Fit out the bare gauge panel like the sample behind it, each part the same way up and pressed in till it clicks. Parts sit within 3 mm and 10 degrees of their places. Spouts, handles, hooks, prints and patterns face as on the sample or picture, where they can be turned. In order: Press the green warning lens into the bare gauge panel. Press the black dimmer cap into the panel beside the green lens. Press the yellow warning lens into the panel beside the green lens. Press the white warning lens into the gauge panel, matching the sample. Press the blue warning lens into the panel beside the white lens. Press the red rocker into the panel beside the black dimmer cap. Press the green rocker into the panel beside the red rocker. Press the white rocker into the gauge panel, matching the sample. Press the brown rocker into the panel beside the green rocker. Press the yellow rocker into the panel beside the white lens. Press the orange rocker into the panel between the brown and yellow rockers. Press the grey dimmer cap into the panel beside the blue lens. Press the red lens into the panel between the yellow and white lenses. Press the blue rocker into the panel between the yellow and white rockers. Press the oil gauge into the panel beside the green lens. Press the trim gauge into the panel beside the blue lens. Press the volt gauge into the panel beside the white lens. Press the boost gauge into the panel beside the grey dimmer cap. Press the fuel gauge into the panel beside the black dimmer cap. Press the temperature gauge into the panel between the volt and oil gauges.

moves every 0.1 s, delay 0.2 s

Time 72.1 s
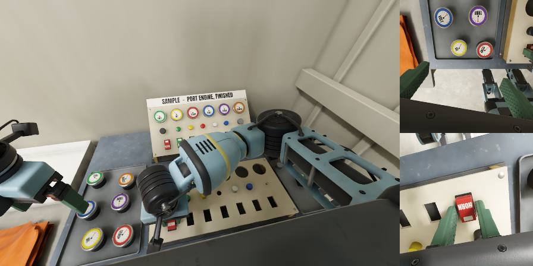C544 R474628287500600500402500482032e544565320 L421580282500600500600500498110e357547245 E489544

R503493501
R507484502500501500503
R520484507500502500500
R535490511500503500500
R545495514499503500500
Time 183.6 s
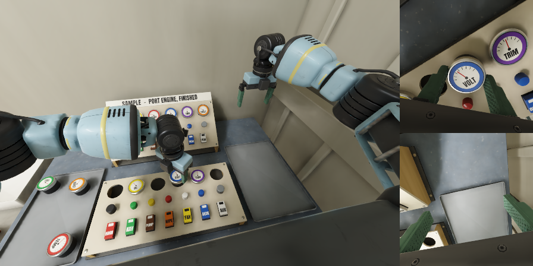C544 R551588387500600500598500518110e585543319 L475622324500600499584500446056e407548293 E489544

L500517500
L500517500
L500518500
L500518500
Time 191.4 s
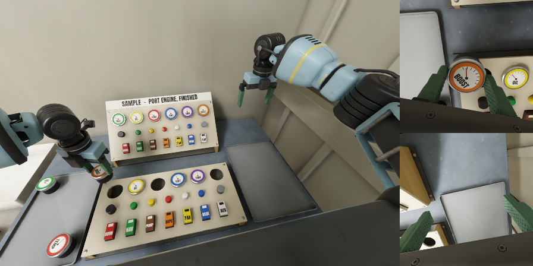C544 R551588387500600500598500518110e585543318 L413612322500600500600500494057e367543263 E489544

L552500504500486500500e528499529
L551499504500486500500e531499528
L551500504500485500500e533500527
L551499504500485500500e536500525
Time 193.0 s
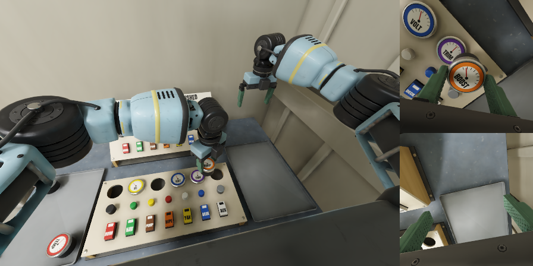C544 R551588387500600500598500518110e585543318 L504613330500600500569500572057e435545298 E489544

L504507501501495500500
L500504500
hold
hold
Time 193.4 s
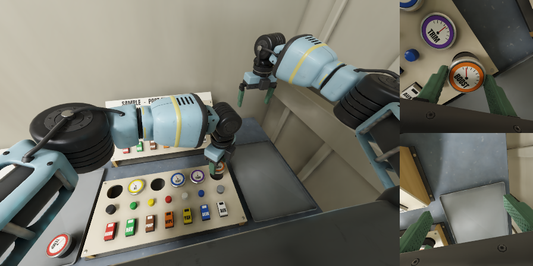C544 R551588387500600500598500518110e585543318 L511617330500600500560500580057e443548297 E489544

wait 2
L499500500
hold
L499500499
hold
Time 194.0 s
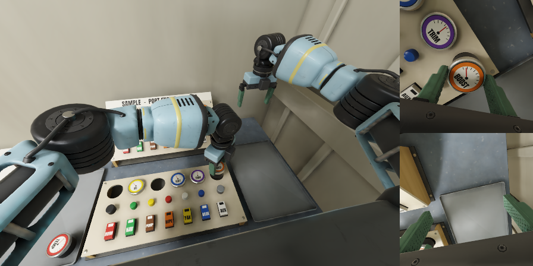C544 R551588387500600500598500518110e585543318 L511617330500600500560500580057e443548297 E489544

hold
hold
L501502500500501500500
L503505499500502500500
L502507499
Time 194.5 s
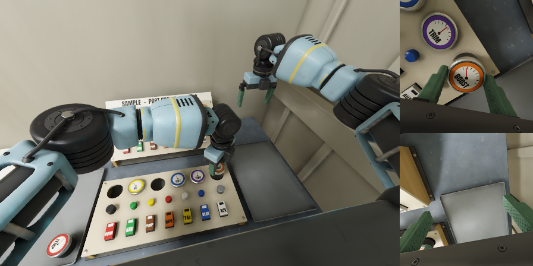C544 R551588387500600500598500518110e585543318 L511617330500600500560500580057e443548297 E489544

L501507500
L500510500
L500515500
L500517500
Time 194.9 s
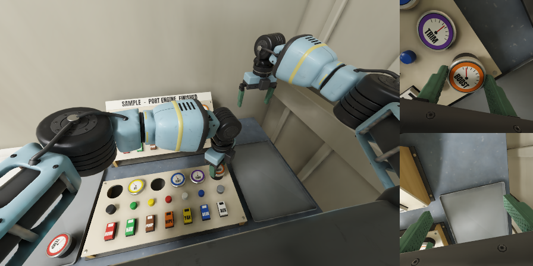C544 R551588387500600500598500518110e585543318 L512620330500600500561500579057e444549297 E489544

L500517500
L500517500
L501516500
L500518500
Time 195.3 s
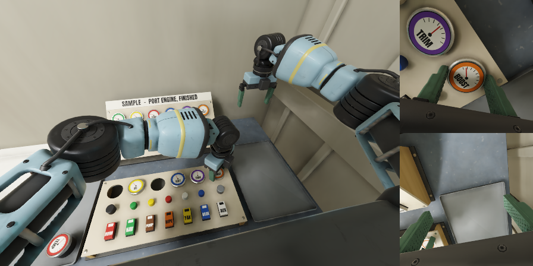C544 R551588387500600500598500518110e585543319 L512627330500600500561500579057e445554297 E489544

hold
hold
hold
L500507500500501499500
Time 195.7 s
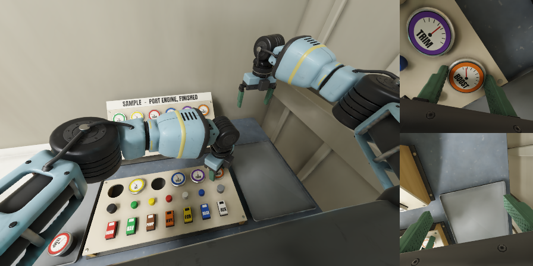C544 R551589387500600500598500518110e585544319 L512627331500600500561500579057e445555298 E489544

L500500500e497496501
L500498500
hold
hold
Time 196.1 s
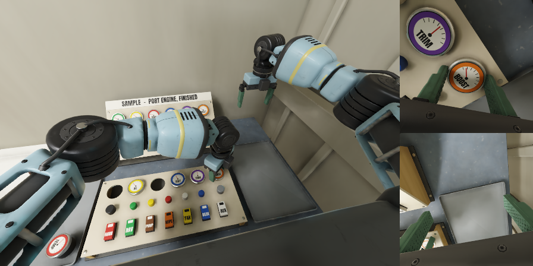C544 R551588386500600500598500518110e585543318 L511627329500600500561500579057e444554297 E489544

hold
L500500500500500500500
hold
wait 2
L500500500500500500511
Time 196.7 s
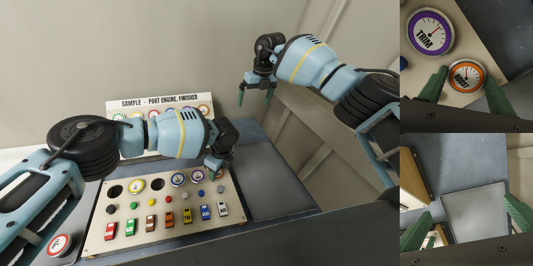C544 R551588387500600500598500518110e585543318 L511627330500600500561500579057e444553297 E489544

hold
hold
hold
L500500500
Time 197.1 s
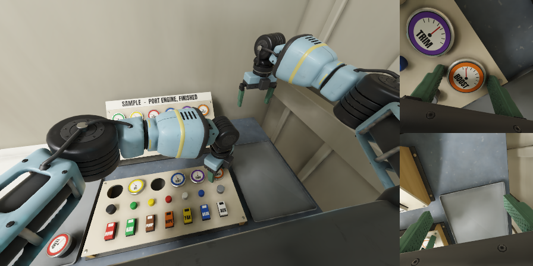C544 R551588387500600500598500518110e585543318 L511627330500600500561500579068e444553297 E489544

L497492500500499500500
L494483500500498500500
L479483499500497500503
L462488497499495500500
L450494497499494500500e450490500
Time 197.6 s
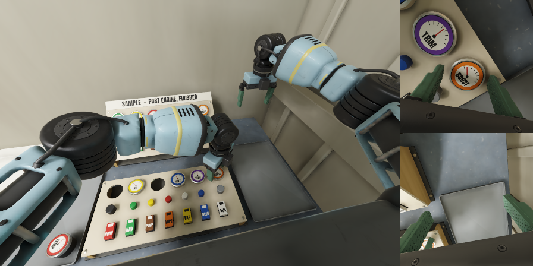C544 R551588387500600500598500518110e585543318 L510623330500600500560500580068e442551297 E489544

L446498497499495500500e448491496
L445500497499495500500e449494492
L445500498500495500500e450495488
L445501497500495500500e452496486
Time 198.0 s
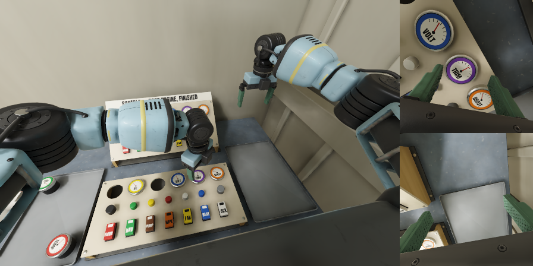C544 R551588386500600500598500518110e585543318 L491620328500600500554500584071e423547297 E489544

L445501497499494500500e455497483
L445501497499494500500e457497480
L446500497500495500500e459497478
L446501497500495500500e461498477
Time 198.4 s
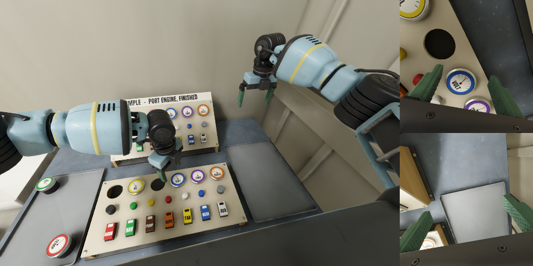C544 R551588386500600500598500518110e585543318 L466620327500600500547500588071e401545290 E489544

L446500498500495500500
L445500498499495501500
L445501497499495501500
L446501498500494500500e472499472
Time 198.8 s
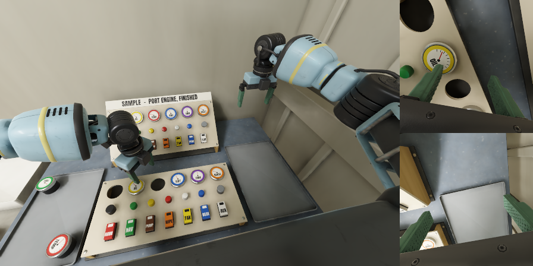C544 R551588386500600500598500518110e585543318 L442620326501600501540499592071e383544280 E489544

L446500498500494500500e475498472
L446500498500495500500e477499472
L445501497500495500500e480501473
L445501498500495500500e482501474
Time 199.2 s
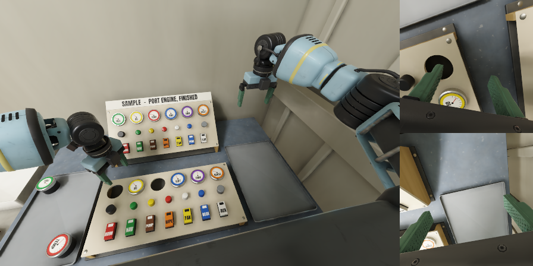C544 R551588387500600500598500518110e585543318 L417620325501600500532500595071e370544267 E489544

L446499499500495501500
L446501498500495501500
L445499499500494500500
L445500498500494500500
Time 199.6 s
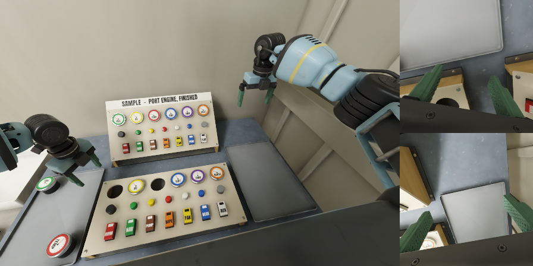C544 R551588387500600500598500518110e585543318 L393620324500600500525500597071e363544256 E489544

L445501498500495501500e494500488
L446503498500495501500e496500492
L448504499500495500500e498503495
L458509499500495500500
